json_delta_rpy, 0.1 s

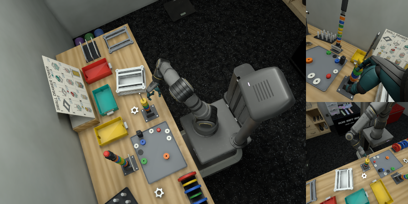R 256 -262 967, 2 40 -92, 100 -6 0, 29, tips 12 10 105, 12 68 105, 6 36 61. Base. Camera 290 330 2268, -1 -40 -92, -91 38 -16

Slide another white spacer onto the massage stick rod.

{"arm": {"position": {"x": 0.6, "y": 19.7, "z": -11.5}, "rotation": {"roll": -0.1, "pitch": -0.2, "yaw": 5.0}}}
